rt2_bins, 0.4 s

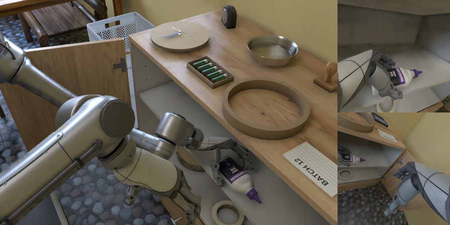R 672 -62 248, 0 0 -100, 100 0 0, 104, tips 9 -10 133, 25 112 135, 7 113 135, -11 113 131. L 813 221 30, 51 -39 -76, -70 -71 -11, 83, tips 11 -1 134, 25 -101 135, 6 -101 135, -12 -101 131. Camera 778 -404 783, -19 73 -65, 97 23 -2

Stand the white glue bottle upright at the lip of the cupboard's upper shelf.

0 128 128 128 128 128 128 0 128 128 128 128 128 128 128 128 128 128 128 128 128 127 127 170 167 138 51 128 128 128 128 128 128 128 128 128 128 128 128
